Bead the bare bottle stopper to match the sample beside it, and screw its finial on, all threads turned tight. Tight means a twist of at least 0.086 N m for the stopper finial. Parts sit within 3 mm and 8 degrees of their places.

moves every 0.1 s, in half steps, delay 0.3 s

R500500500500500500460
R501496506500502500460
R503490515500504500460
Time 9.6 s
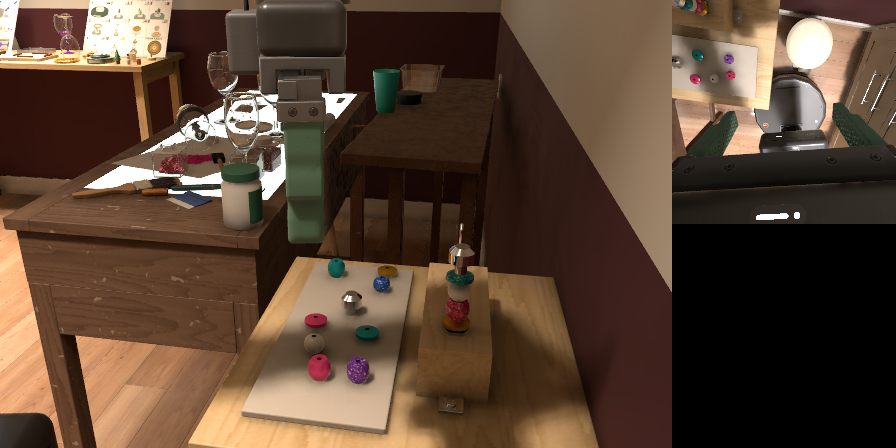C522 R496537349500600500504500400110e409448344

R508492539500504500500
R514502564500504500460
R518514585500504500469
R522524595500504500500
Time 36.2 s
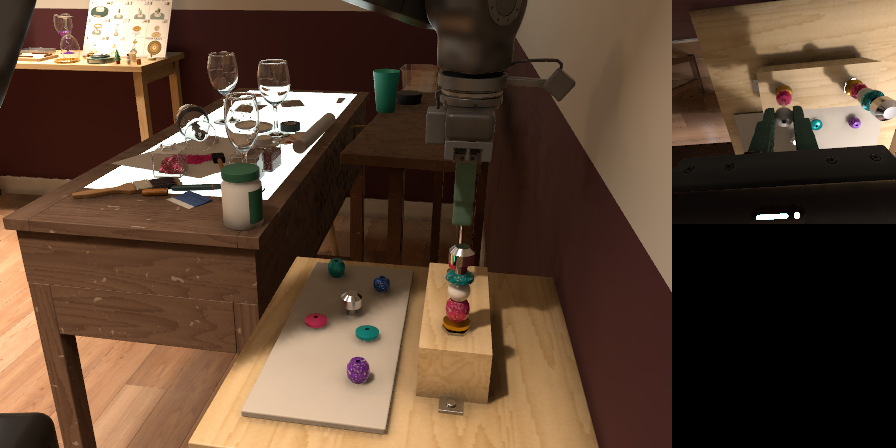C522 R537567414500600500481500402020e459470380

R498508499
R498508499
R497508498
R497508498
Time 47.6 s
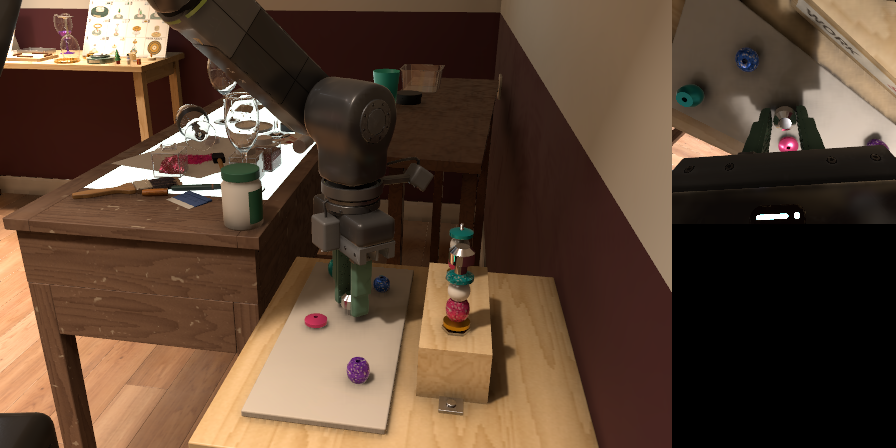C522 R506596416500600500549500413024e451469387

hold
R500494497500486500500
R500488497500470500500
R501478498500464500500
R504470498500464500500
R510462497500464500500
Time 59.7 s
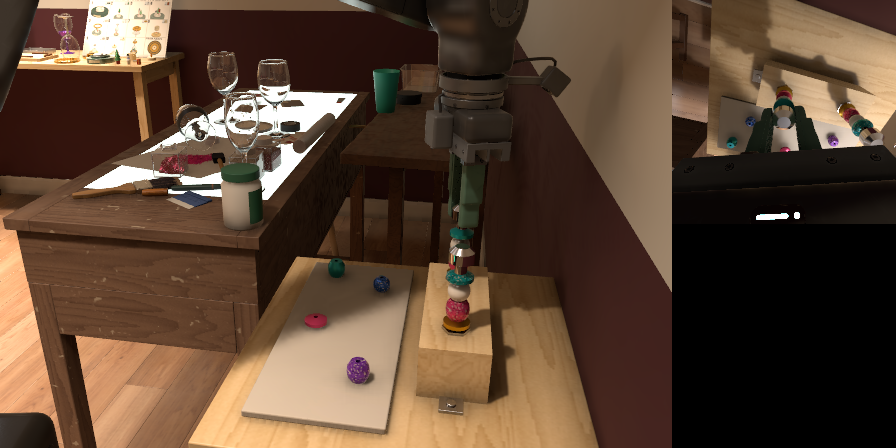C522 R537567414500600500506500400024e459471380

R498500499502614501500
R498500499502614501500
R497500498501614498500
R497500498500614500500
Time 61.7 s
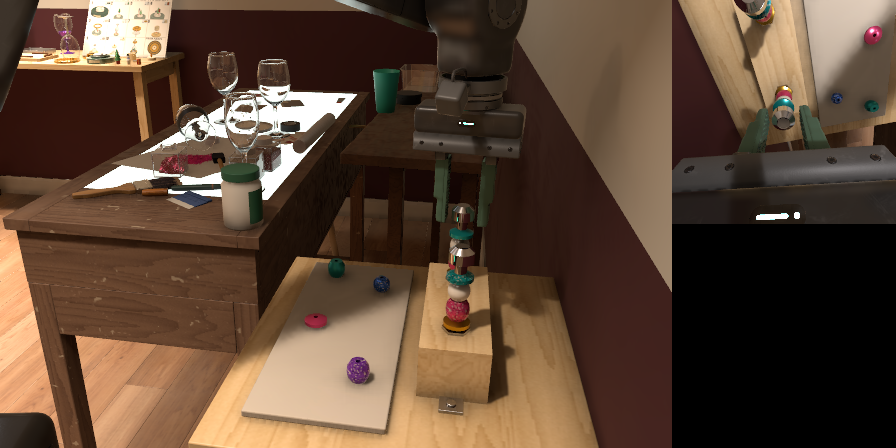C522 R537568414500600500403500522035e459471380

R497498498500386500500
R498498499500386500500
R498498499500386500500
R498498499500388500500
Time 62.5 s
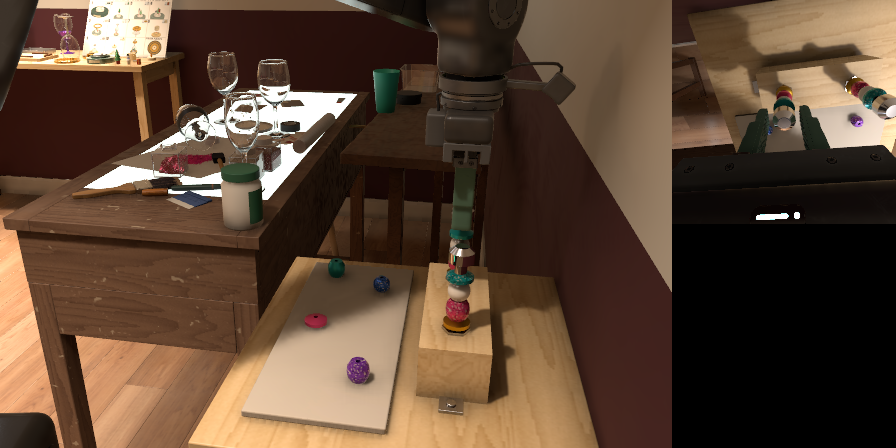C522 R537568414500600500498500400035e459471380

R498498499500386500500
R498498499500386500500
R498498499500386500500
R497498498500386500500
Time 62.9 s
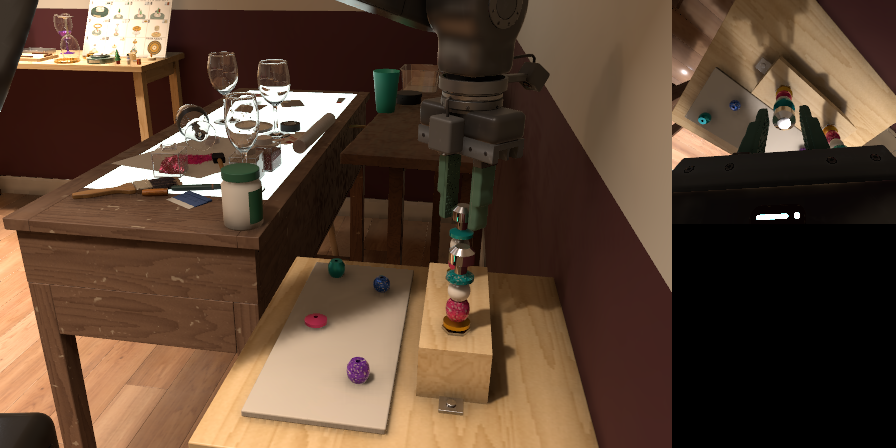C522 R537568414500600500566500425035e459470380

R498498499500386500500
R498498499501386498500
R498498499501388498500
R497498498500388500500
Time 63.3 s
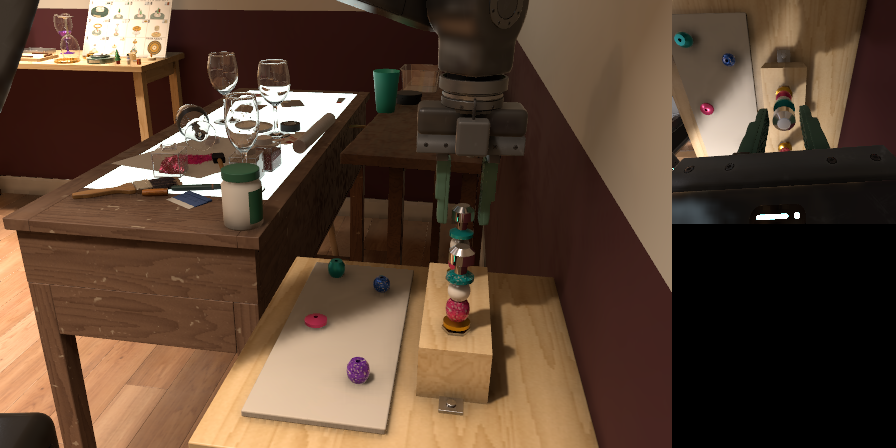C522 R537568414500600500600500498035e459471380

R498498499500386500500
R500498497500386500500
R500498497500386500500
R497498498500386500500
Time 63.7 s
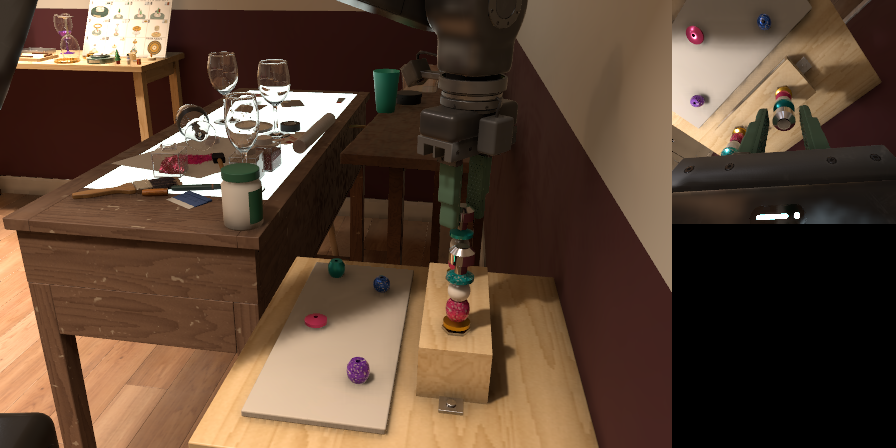C522 R537568414500600500560500580035e459470380

R497498498500394500500
R498498499501432498500
R498498499
hold
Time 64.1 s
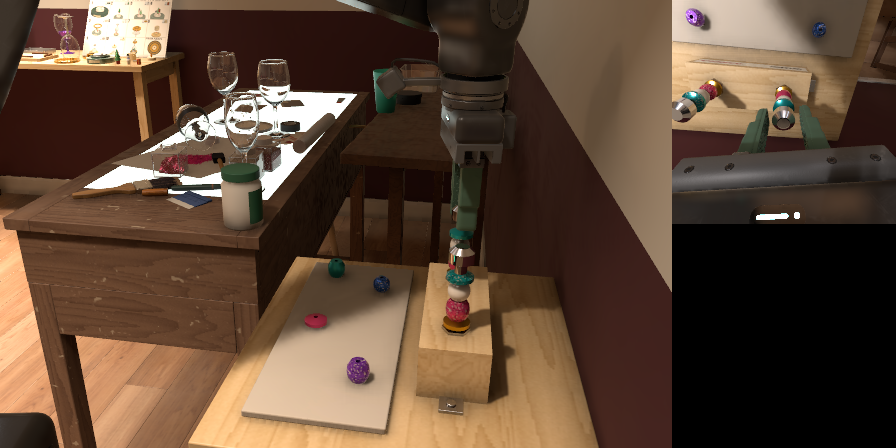C522 R537568414500600500481500598035e459470380

R498498499500500500475
hold
hold
hold
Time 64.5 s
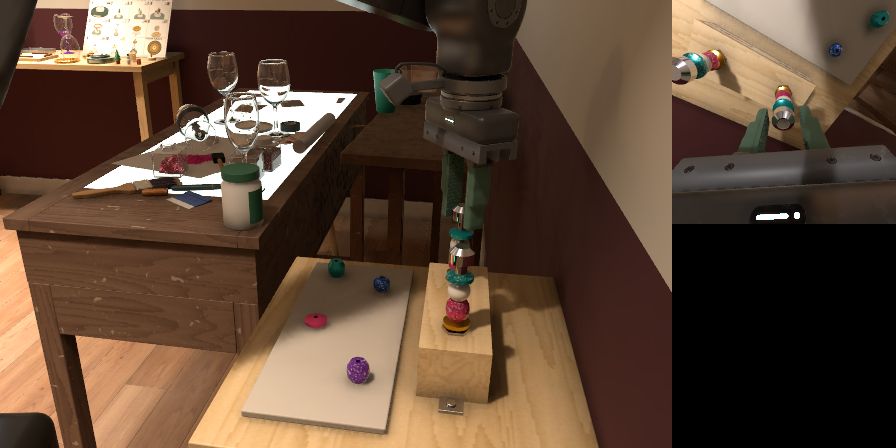C522 R537567414500600500462500593035e459470380

hold
hold
hold
hold
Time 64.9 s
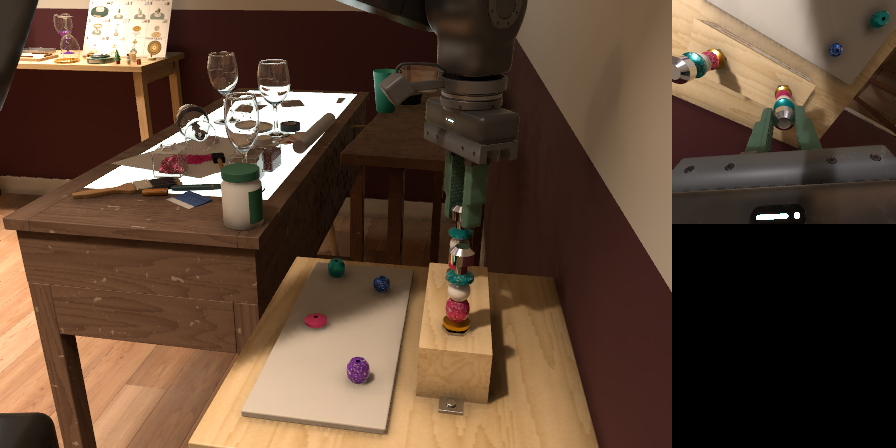C522 R537568414500600500462500592024e459470380

R498498496500548500500
R498498496500594500500
R498498496500612500500
R497498498500612500500
R497498498499614502500
R497498498499614502500
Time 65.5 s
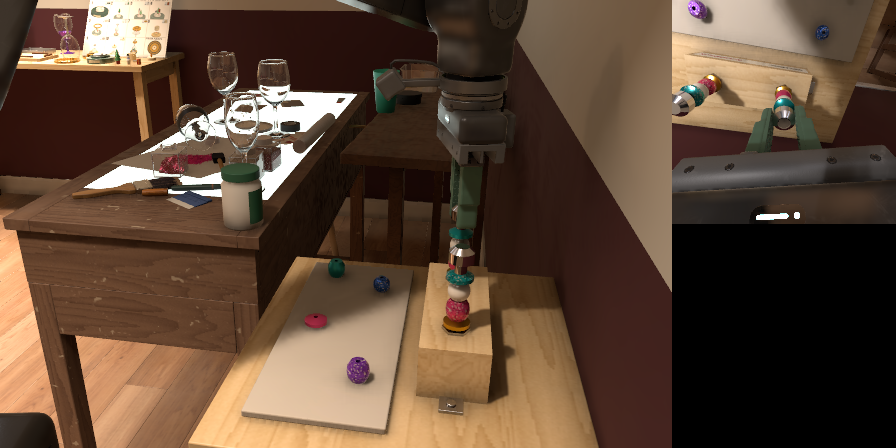C522 R537568414500600500515499599024e459470380

R497498498499614502500
R497498498500614500500
R497498498502614501500
R497498498502614501500
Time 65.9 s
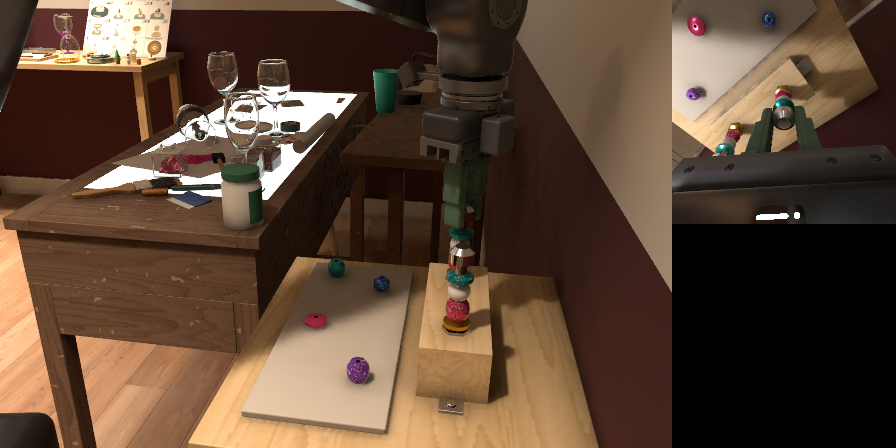C522 R537568414501600500577500563024e459470380

R498498499500614503500
R498498499500614503500
R498498499502614501500
R496498499500614500500
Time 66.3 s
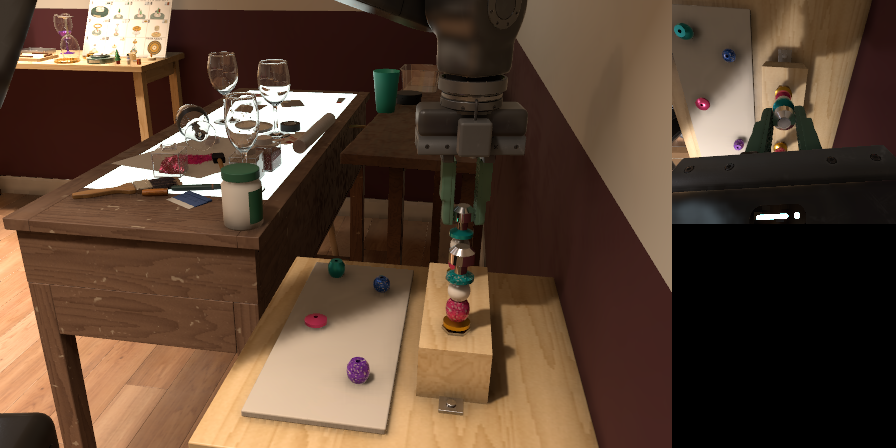C522 R537568414501600500599499485024e459470380

R497498500500612500500
R498498499502612501500
R498498499503614500500
R498498499503614500500
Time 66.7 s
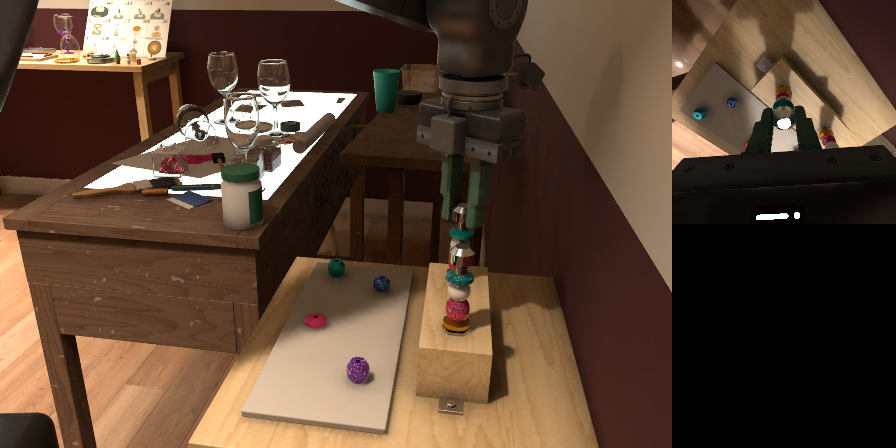C522 R537568414500600499555499416024e459470380

R498498499501614498500
R498498499501614498500
R498498499501614498500
R498498499503614500500
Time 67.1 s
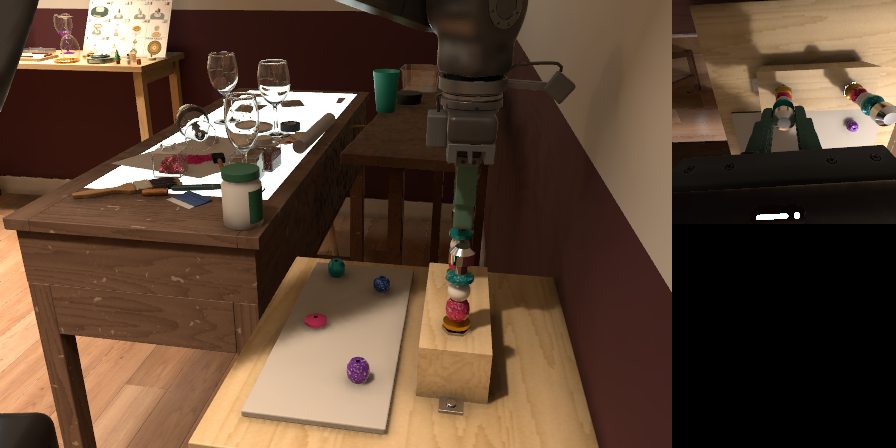C522 R537568414500600500475500403024e459471380

R498498499503614500500
R498498499500614500500
R498498499500614500500
R498498499500614500500
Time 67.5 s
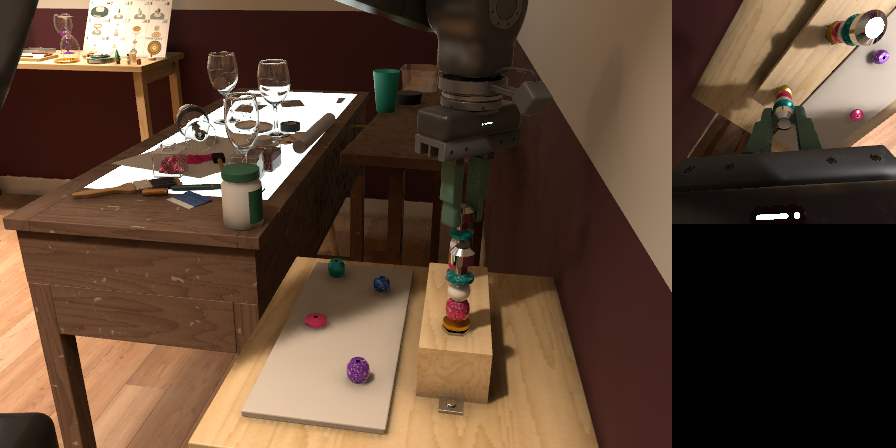C522 R537568414500600500411500454024e459470380

R498498499501614498500
R498498499501606498511
R498498499500566500500
R498498499500524500500
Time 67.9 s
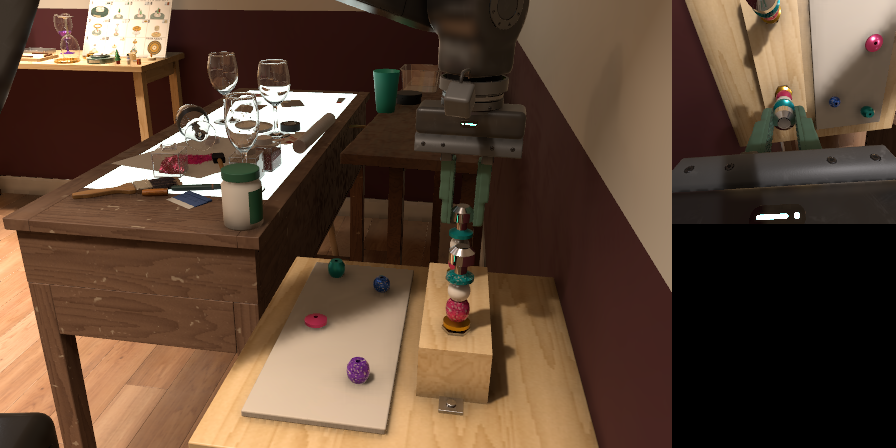C522 R537568414500600500406500535024e459471380

hold
R498498496500492500500
R498498496500454500500
R498498499500412500500
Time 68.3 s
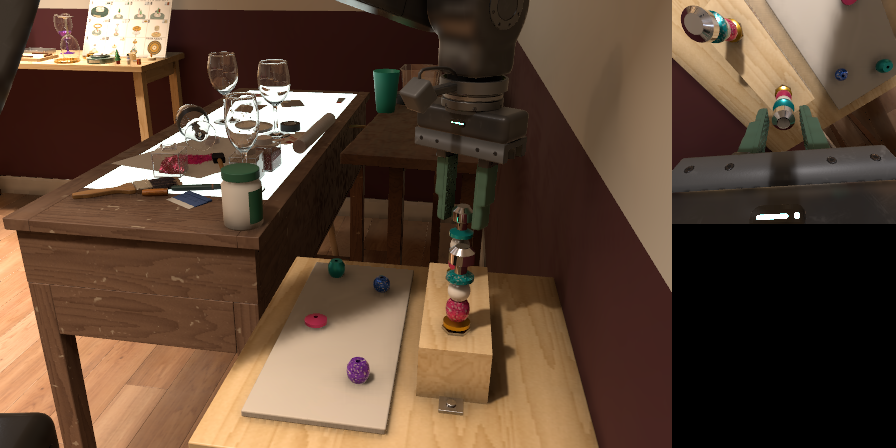C522 R537568414500600500428500569035e459471380

R498498499501390498500
R498500499501386498500
R498498496500386500500
R498498499500386500500
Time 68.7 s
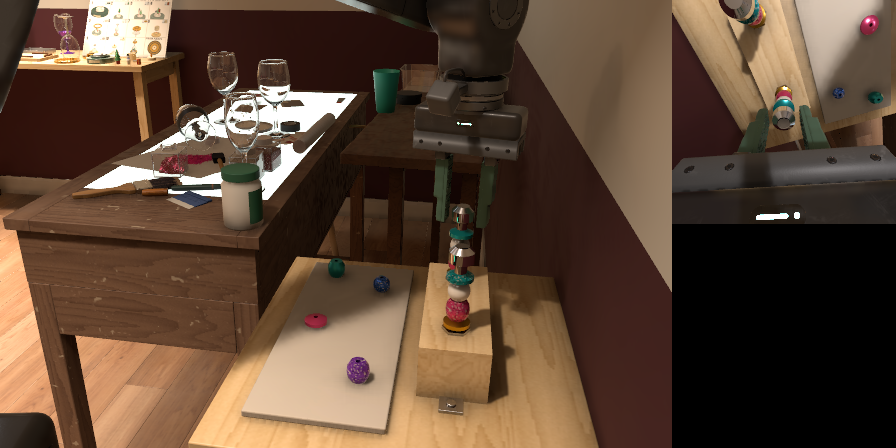C522 R537568414500600500403500522035e459471380

R498498499500386500500
R498498499500386500500
R498498499500386500500
R498498499500388500500
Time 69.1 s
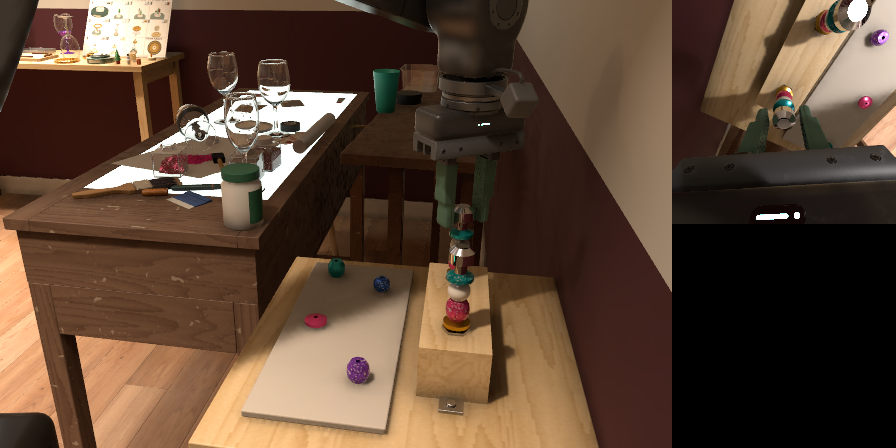C522 R537568414500600500413500451035e459470380

R497498498500388500500
R497498498500386500500
R500498497500386500500
R500498497500386500500
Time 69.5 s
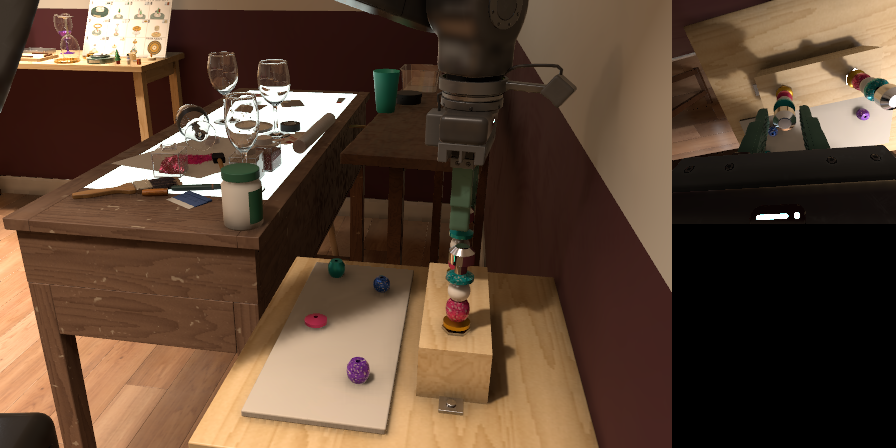C522 R537568414500600500477500403035e459471380

R498498499500386500500
R497498498500386500500
R497498498500386500500
R498498499500386500500
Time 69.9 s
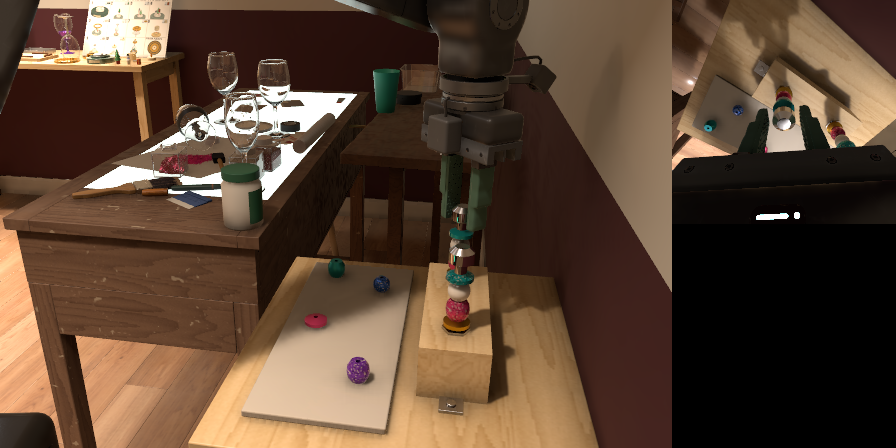C522 R537568414500600500557500418035e459471380

R498498499500386500500
R498498499501386498500
R497498498501388498500
R498498496500388500500
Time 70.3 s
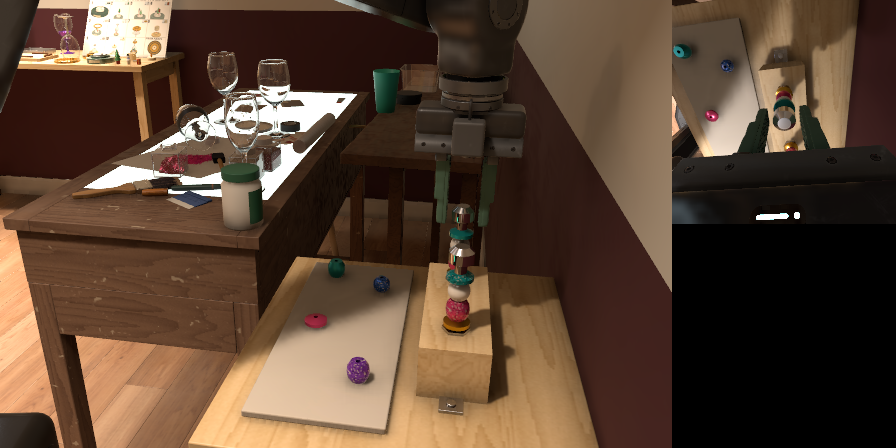C522 R537568414500600500599500488035e459471380

R500498497500386500500
R498498499500386500500
R498498499500386500500
R498498499500386500500
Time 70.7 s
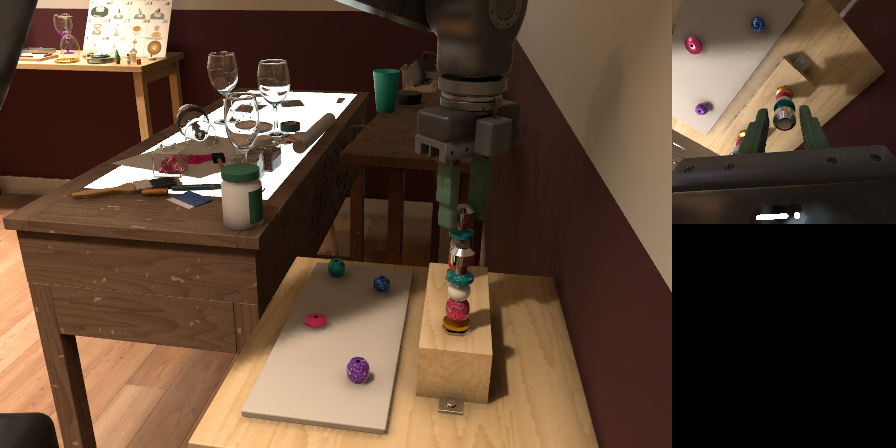C522 R537568414500600500576500565035e459470380

R498498499500386500500
R498498499501394498500
R497498498501432498500
hold
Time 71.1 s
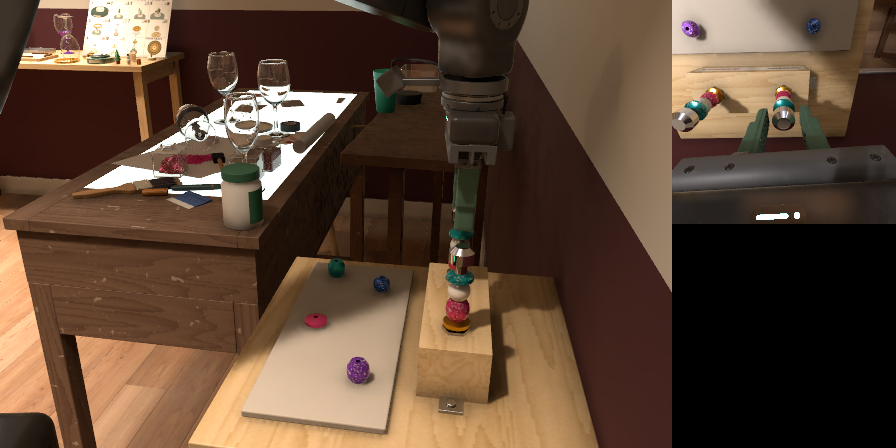C522 R537568414500600500502500600035e459471380

hold
R498498499500500500475
hold
hold
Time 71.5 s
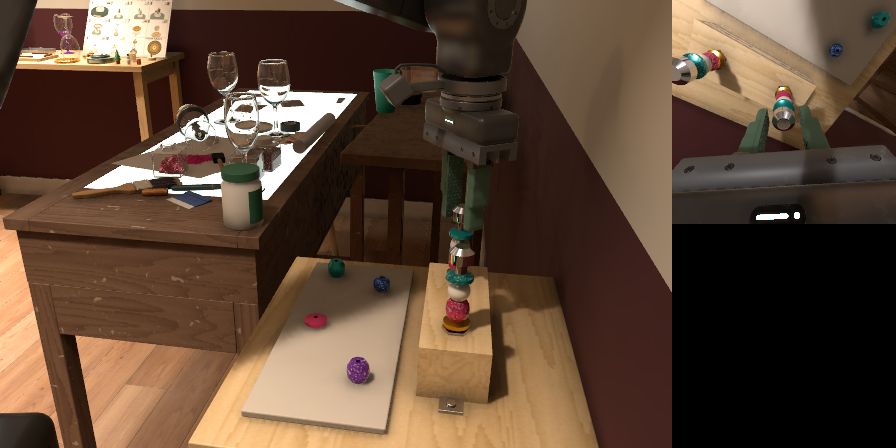C522 R537568414500600500462500593035e459470380

hold
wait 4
R500498497500548500500
R500498497500594500500
R500498497500612500500
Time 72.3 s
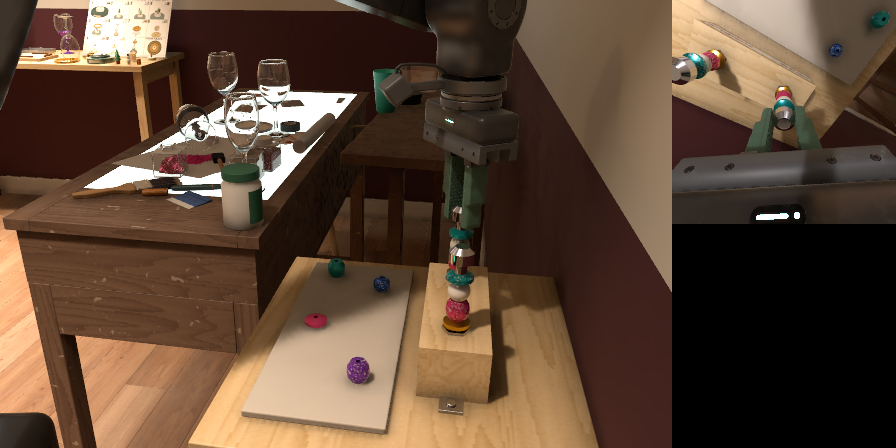C522 R537568414500600500462500592024e459470380

R498498499500612500500
R498498499500614500500
R497498498500614500500
R497498498500614500500
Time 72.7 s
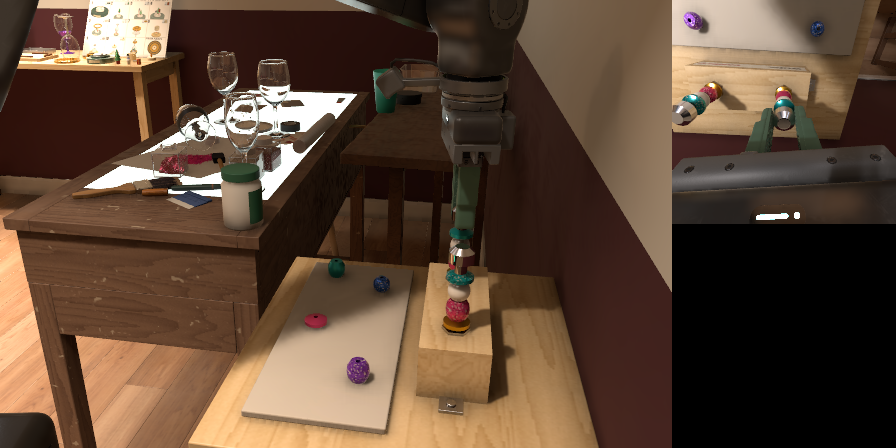C522 R537568414500600500515500599024e459470380

R497498498500614500500
R498498499500614500500
R498498499500614500500
R498498499502614501500
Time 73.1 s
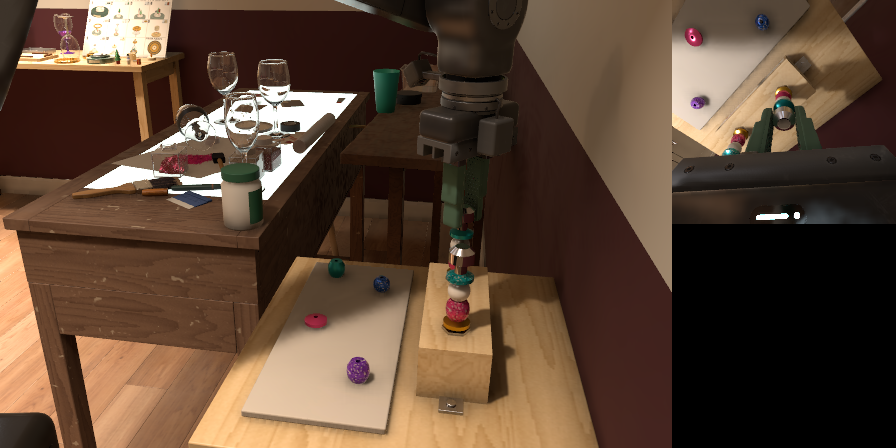C522 R537568414500600500589499546024e459470380

R497498498502614501500
R497498498502614501500
R497498498502614501500
R498498499502612501500
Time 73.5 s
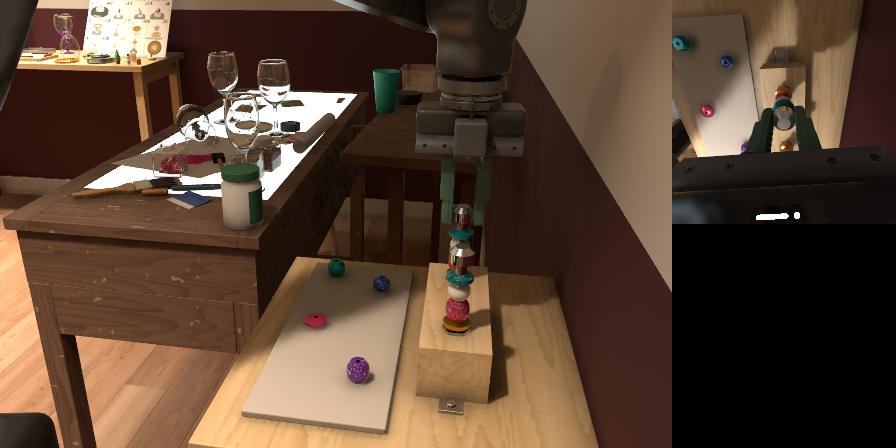C522 R537568414501600500597499475024e459470380

R498498499502612501500
R498498499500614500500
R498498499500614500500
R498498499502614501500
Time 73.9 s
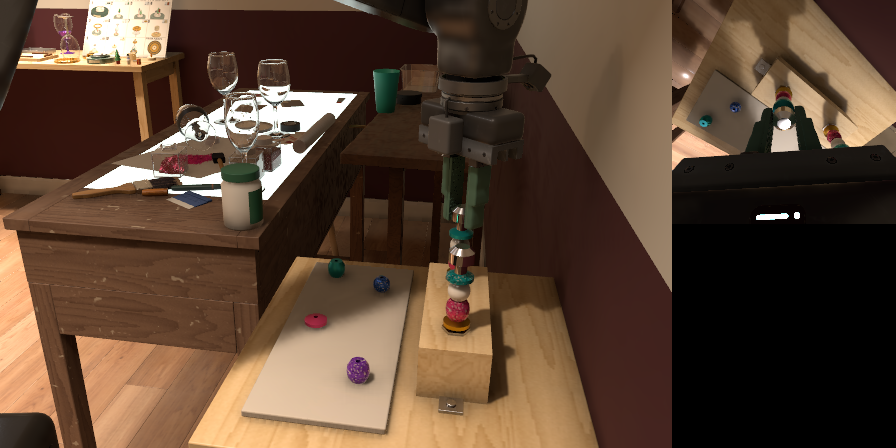C522 R537568414500600500546500411024e459470380

R498498499503614500500
R498498499501614498500
R497500500501614498500
R498500499500614500500
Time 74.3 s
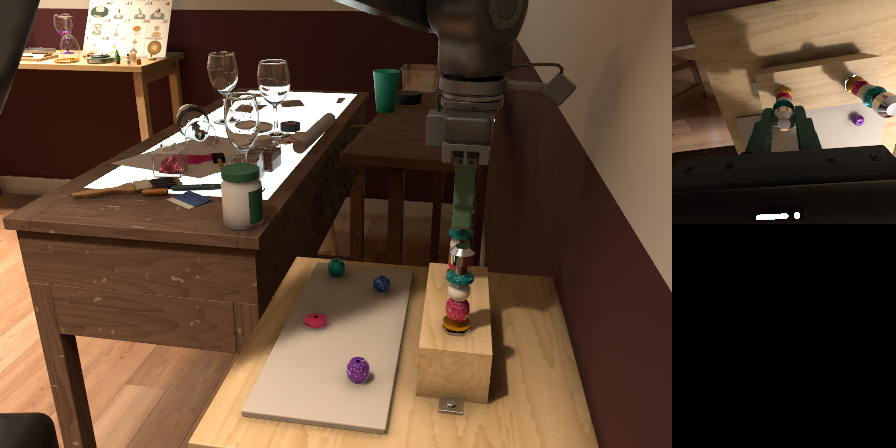C522 R537568414500600500465500406024e459471380

R498500499501614498500
R498500499501614498500
R498500499501614498500
R498500499500614500500
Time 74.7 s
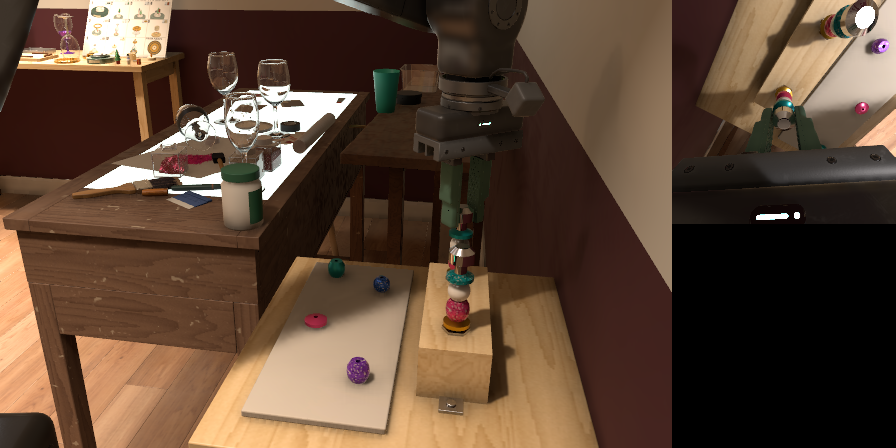C522 R537568414500600500407500463024e459471380

R498500499500606500511
R498500499501566498500
R498500499501526498500
hold
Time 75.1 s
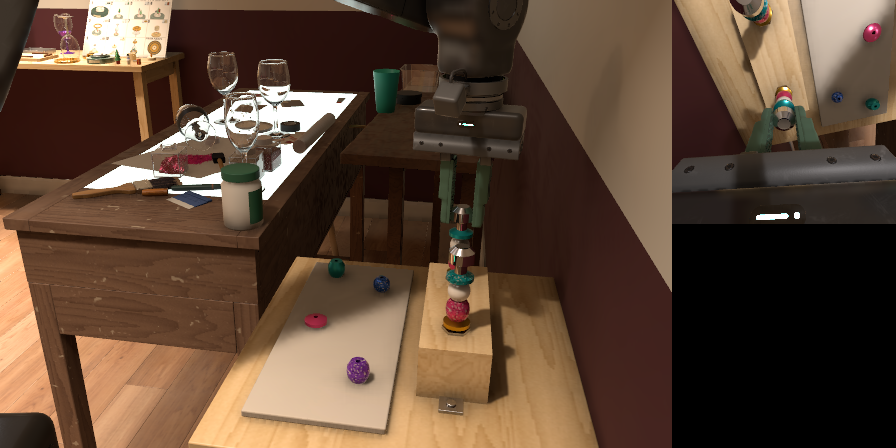C522 R537568414500600500411500545024e459471380

R497498498500492500500
R497496498500452500500
R500496497500410500500
R500498497500390500500
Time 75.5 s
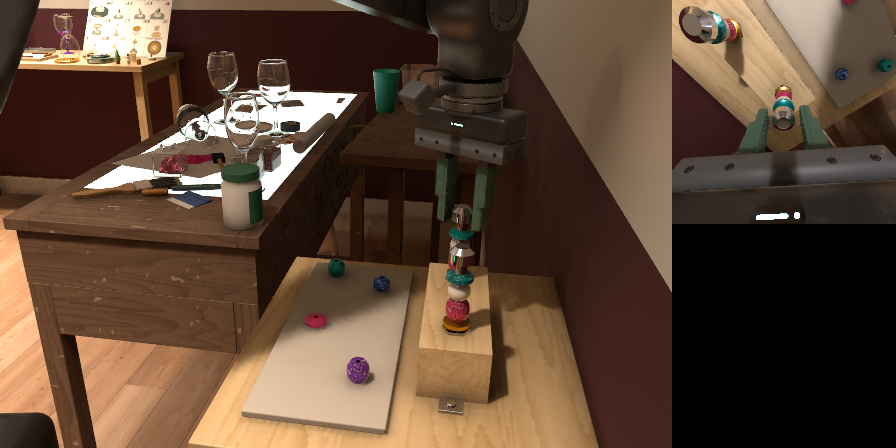C522 R537568414500600500428500570035e459471380

R498498499500388500500
R497498498501388498500
R497498498501386498500
R500498497500386500500
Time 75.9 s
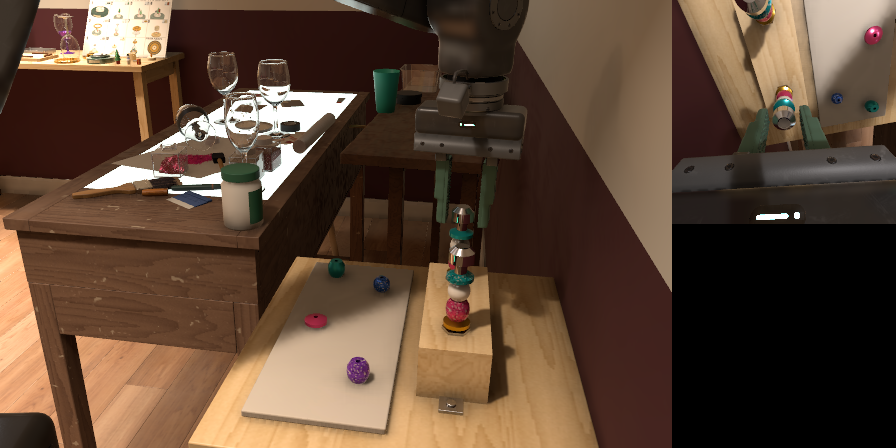C522 R537568414500600500403500522035e459471380

R498498499500386500500
R498498499500388500500
R497498498500388500500
R498498499500386500500
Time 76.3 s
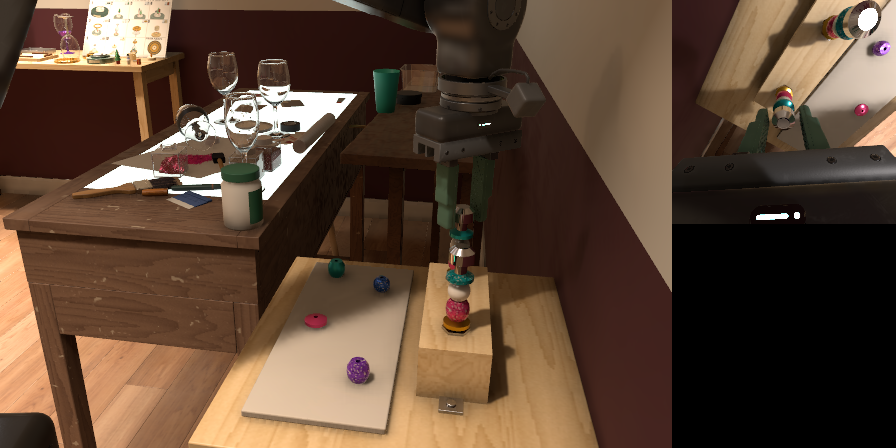C522 R537568414500600500418500443035e459470380

R498498499500386500500
R500498497500386500500
R498498496500386500500
R497498498500388500500
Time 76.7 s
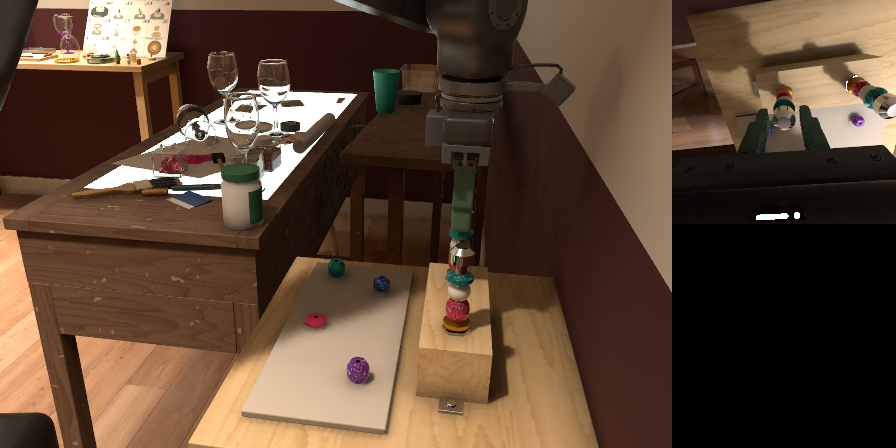C522 R537568414500600500487500401035e459470380

R498498499500388500500
R498498499500386500500
R498498499501386498500
R498498499501388498500
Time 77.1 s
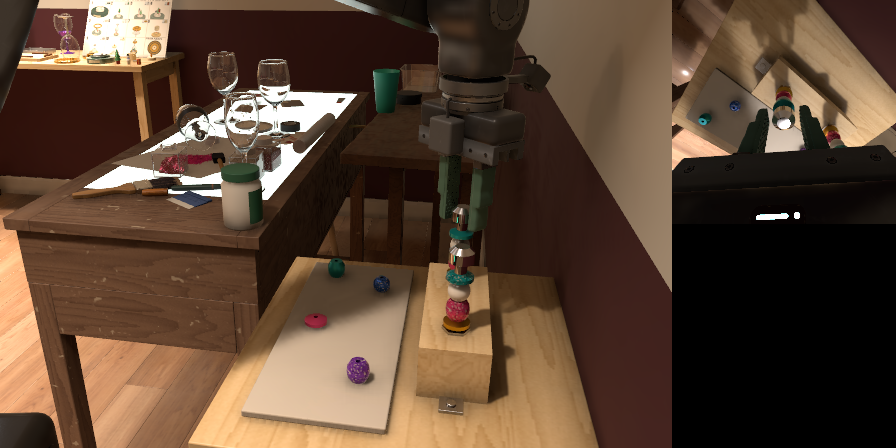C522 R537568414500600500565500424035e459470380

R498498499500388500500
R498498499498386499500
R497498498500386500500
R497498498500386500500
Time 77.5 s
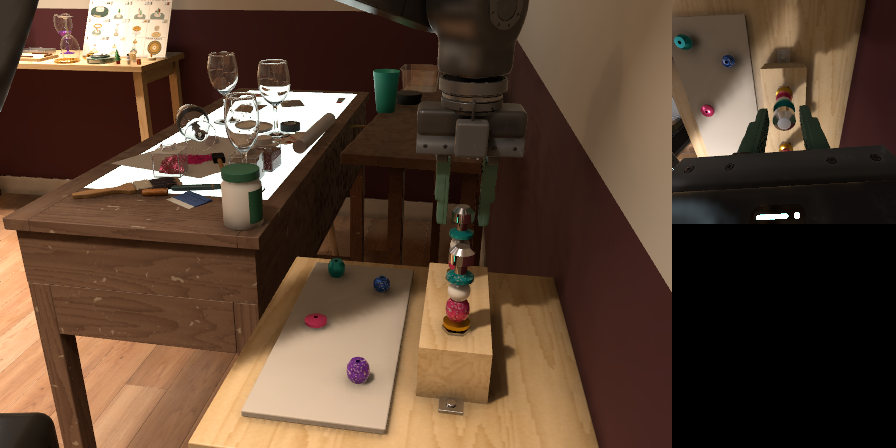C522 R537568414500600501600500497035e459470380

R500498497501388498500
R498498499501388498500
R497498498500386500500
R498498499500386500500
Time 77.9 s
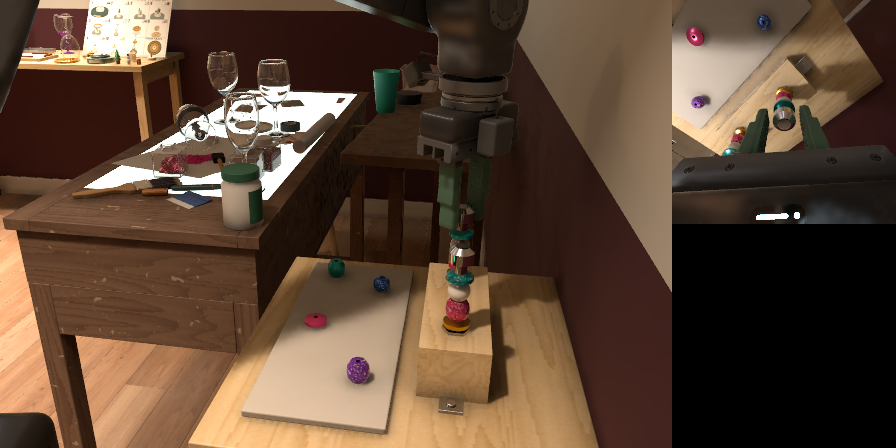C522 R537568414500600500569500572035e459471380

R500498497500394500500
R500498497500434500500
R497498498500476500500
hold
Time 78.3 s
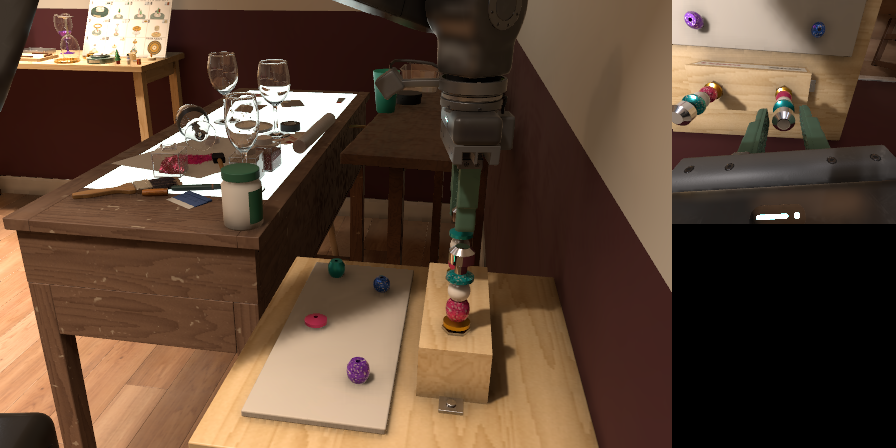C522 R537568414500600500484500599035e459471380

R498498499501500498475
hold
R498498499500500500500
hold
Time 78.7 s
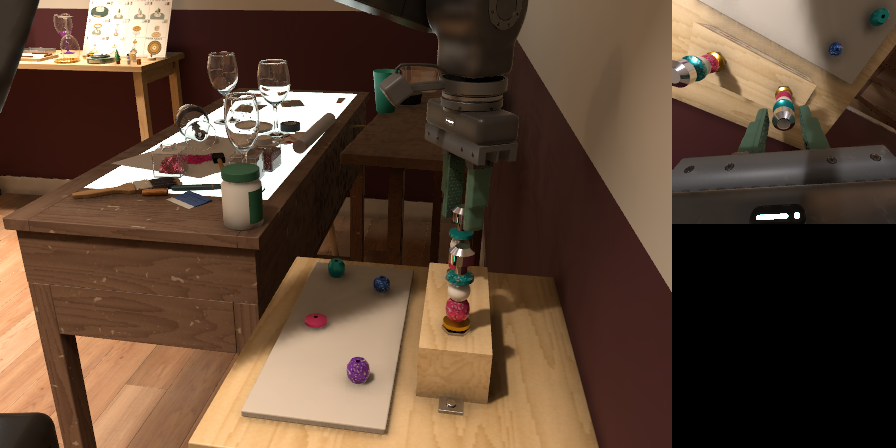C522 R537568414500600500464500593035e459471380

hold
hold
hold
hold
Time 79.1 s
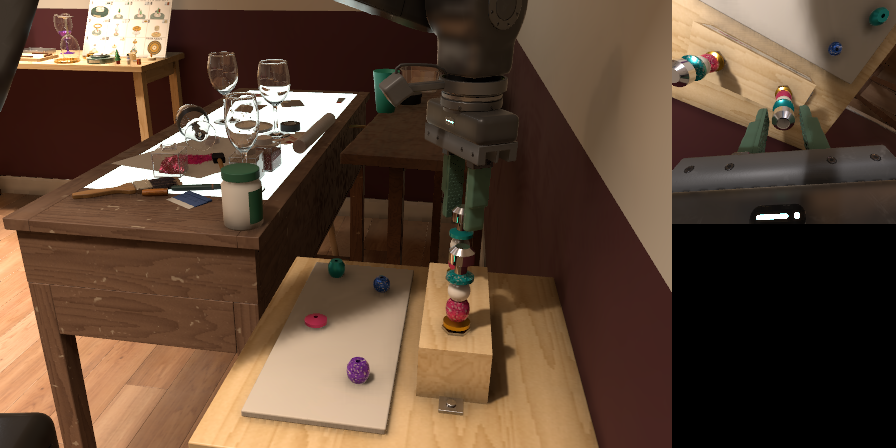C522 R537568414500600500464500593035e459471380

hold
hold
hold
hold
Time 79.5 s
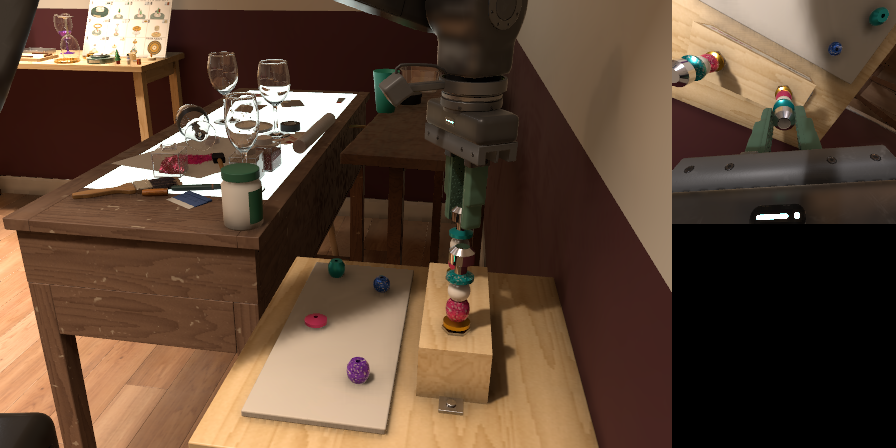C522 R537568414500600500464500593024e459471380

R498498496500546500500
R498498496500592500500
R498498496500612500500
R498498499500614500500
R498498499500614500500
R497498498500612500500
